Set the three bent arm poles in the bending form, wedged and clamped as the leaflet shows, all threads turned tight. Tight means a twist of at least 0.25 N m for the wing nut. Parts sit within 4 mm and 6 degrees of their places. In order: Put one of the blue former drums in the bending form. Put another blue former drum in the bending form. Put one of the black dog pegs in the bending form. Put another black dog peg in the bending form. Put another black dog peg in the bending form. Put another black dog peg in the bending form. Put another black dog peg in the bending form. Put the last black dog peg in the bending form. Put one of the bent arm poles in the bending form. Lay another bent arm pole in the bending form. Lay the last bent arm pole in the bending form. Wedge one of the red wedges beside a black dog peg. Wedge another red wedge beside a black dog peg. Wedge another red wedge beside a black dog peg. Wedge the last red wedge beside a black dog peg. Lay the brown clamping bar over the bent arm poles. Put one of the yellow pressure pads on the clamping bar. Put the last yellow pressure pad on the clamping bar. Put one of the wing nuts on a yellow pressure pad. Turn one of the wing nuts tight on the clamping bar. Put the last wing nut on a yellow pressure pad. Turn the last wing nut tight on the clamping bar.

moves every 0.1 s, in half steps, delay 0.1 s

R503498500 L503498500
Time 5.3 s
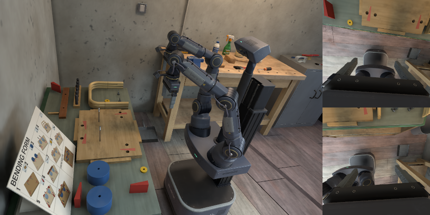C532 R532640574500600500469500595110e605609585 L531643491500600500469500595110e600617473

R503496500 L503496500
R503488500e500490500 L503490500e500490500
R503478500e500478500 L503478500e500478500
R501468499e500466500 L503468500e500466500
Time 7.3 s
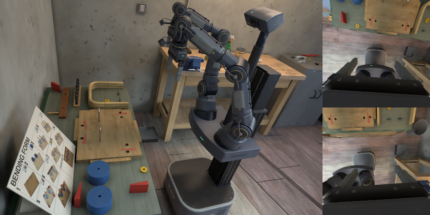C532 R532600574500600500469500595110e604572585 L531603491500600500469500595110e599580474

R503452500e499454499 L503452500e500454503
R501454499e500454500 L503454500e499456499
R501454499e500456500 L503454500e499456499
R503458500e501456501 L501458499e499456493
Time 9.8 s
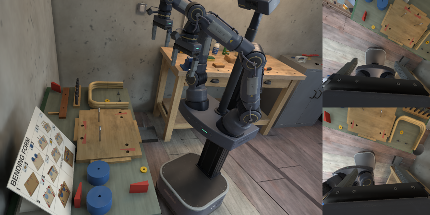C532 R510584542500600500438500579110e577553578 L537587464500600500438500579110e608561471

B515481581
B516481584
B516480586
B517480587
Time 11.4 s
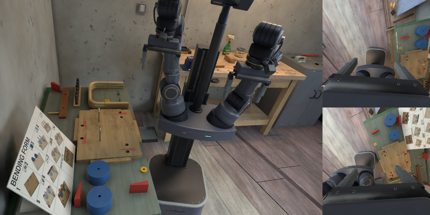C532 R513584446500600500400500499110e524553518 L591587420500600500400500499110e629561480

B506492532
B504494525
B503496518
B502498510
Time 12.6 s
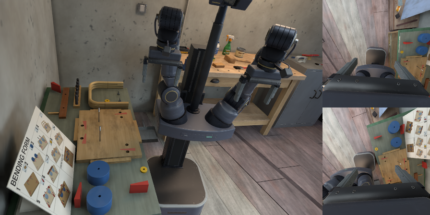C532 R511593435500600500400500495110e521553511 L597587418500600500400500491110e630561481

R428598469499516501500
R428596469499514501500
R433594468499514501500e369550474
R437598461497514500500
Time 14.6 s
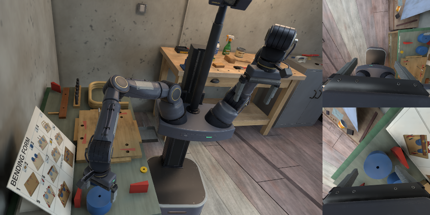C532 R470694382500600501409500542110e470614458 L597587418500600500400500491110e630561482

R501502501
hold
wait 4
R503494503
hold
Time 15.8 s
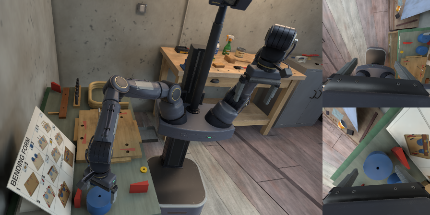C532 R470694382500600500409500542110e470615458 L597587418500600500400500491110e630561482

R497538511
R497546508
R499540504
R501528504500500500460
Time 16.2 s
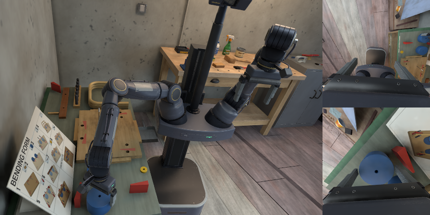C532 R469703384500600500409500542110e469618458 L597587418500600500400500491110e630561482

R501514501499500501460
R501506501499500501460
hold
R501498501500500500490
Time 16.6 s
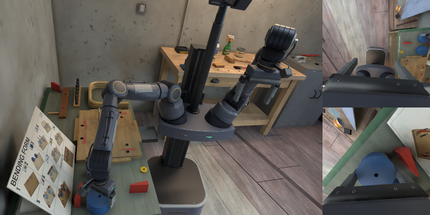C532 R469706384500600500409500542100e468620457 L597587418500600500400500491110e630561482

R501498501500500500490
R501498501500500500490
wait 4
R503480503
R500458506
R487424515e493464524
R470402532e485452542
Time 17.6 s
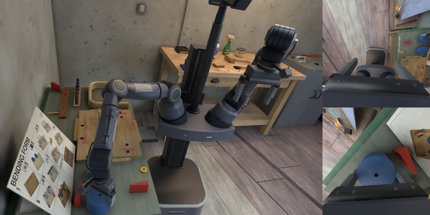C532 R469703384500600500409500542100e469617458 L597587418500600500400500491110e630561482

R446408556
R428428575
R414450589
R414460595
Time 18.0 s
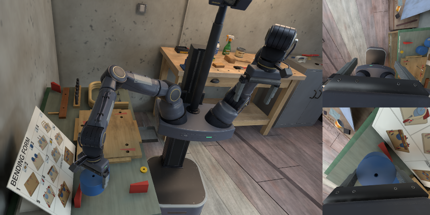C532 R459686394500600500409500542100e464606470 L597587418500600500400500491110e630561482

R421464605e479466587
R436462609
R453460618500500500500
R474460626
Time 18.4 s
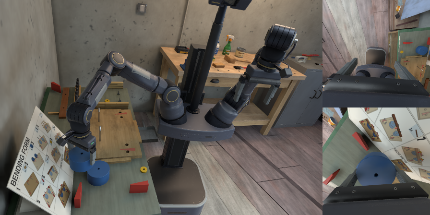C532 R441677419500600500409500542100e461594494 L597587418500600500400500491110e630561482

R500462626e534432595
R518464628e551426593
R534464629e571418582
R541466625e598408555
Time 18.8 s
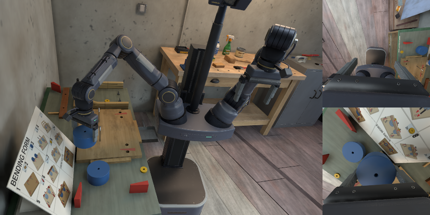C532 R442670445500600499409500541100e473578514 L597587419500600500400500491110e630561481

R541472614e620404514
R534482598e623416475
R523506567e575452468
R511528534e514492486
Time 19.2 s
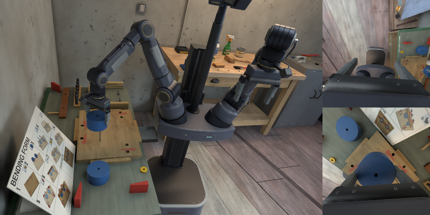C532 R449666465500600500409500541100e492563514 L597587419500600500400500491110e630561481

R504532516e486508500
R501522507e484510501
R503510503e490506498
Re496502499
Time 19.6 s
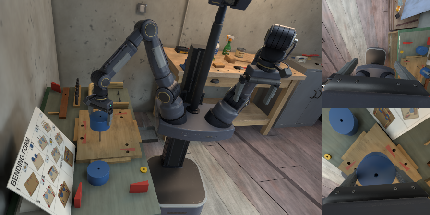C532 R450672470500600500409500541100e492563513 L597587418500600500400500491110e630561481

R501496501
hold
hold
hold
R498496510500502500500
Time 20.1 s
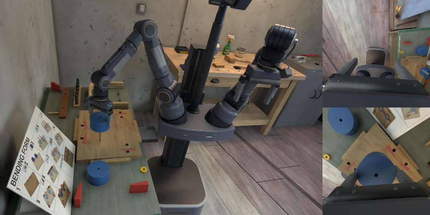C532 R450672469500600500409500541100e492563513 L597587418500600500400500491110e630561481

R496496515
R497496514
R498496507501500501500
hold
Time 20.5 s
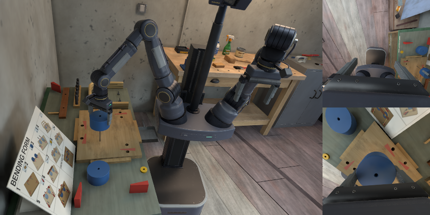C532 R449672471500600500409500542100e493563513 L597587418500600500400500491110e630561481

hold
R503504503e497502494
R504514504e492506494
R503526503e480512497
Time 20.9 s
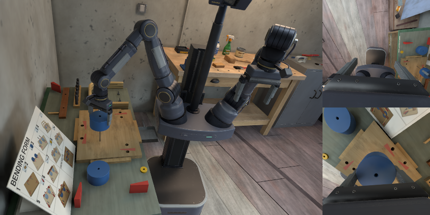C532 R449673472500600501409499542100e492563512 L597587418500600500400500491110e630561481

R503538503e467520501
R501562504e448534504
R501580504
R500584503
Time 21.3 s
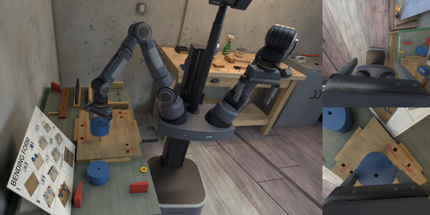C532 R449684472500600501409499542099e486567513 L597587418500600500400500491110e630561481

R500576503
R501554501
R503534503
R503514503500500500500
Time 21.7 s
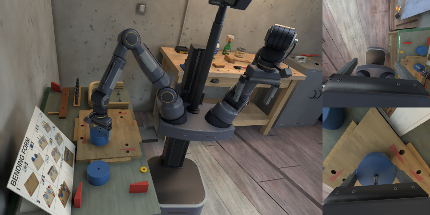C532 R449700472499600501409499542099e473577511 L597587418500600500400500491110e630561481

hold
hold
R501498501500500500510
hold
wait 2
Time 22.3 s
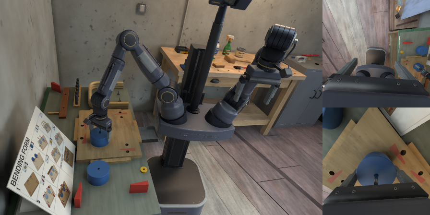C532 R449700472500600501409500542099e472578511 L597587418500600500400500491110e630561481

hold
hold
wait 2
R500482503
R501464501
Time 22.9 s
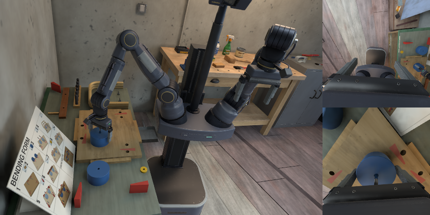C532 R449700472500600501409499542109e472578511 L597587418500600500400500491110e630561481

R501432496
R506410483
R510402459e552460496
R516412431
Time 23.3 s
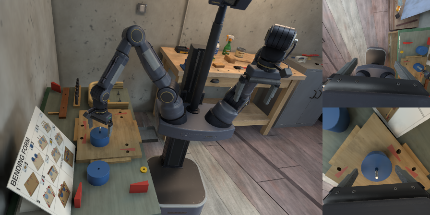C532 R449688470500600501409499542109e481571512 L597587418500600500400500491110e630561481

R521440407
R524472390
R526496383
R527510379e438556445
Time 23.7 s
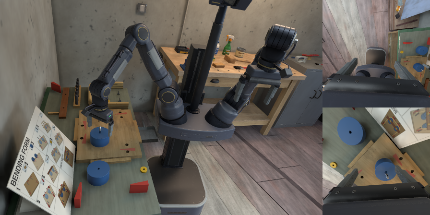C532 R453675452500600501409499542109e482569507 L597587418500600500400500491110e630561481

R527518382e443562436
R524524390497500500500e456562429
R520544411e466562430
R516564434e470562437
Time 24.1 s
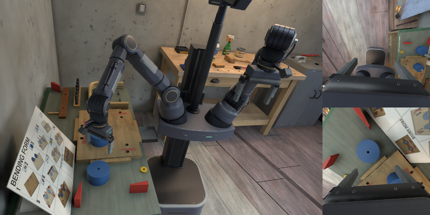C532 R458679427500600501409500542109e471582494 L597587418500600500400500491110e630561482

R509566466
R504550490
R503536500
R501522501
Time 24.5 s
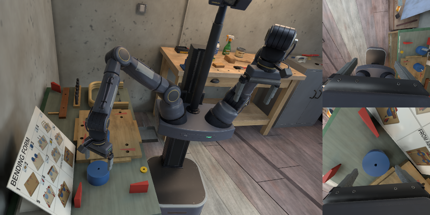C532 R460692418500600501409500542109e466592484 L597587418500600500400500491110e630561482

R501510501
hold
hold
R500508503
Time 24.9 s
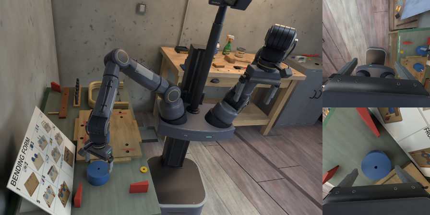C532 R460695418500600500409500542109e465593483 L597587418500600500400500491110e630561482

R501522501
R501536501
R503544500500498500500
R501538501
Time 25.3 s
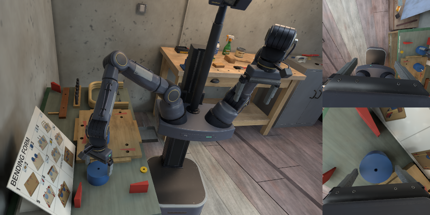C532 R460700418500600500409500542109e464596482 L597587418500600500400500491110e630561482

R501528501499500501460e490522493
R500512503499500501460
R501504504500500500460
R501498501
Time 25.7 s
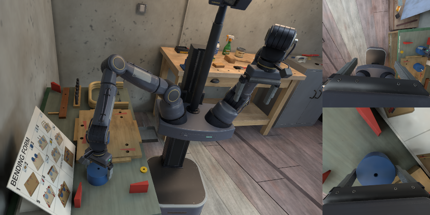C532 R460706418500600500409500541103e463600480 L597587418500600500400500491110e630561482

R500498500500500500460
R500498500500500500490
R501498501500500500490
R501498501500500500490
hold
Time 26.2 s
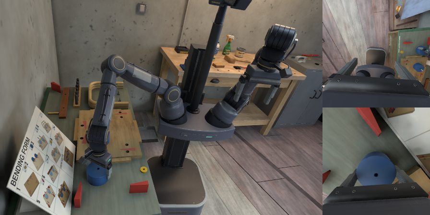C532 R460706418500600500409500542099e463600480 L597587418500600500400500491110e630561482

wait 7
R503482503
R506466509
R514448528
R529440556
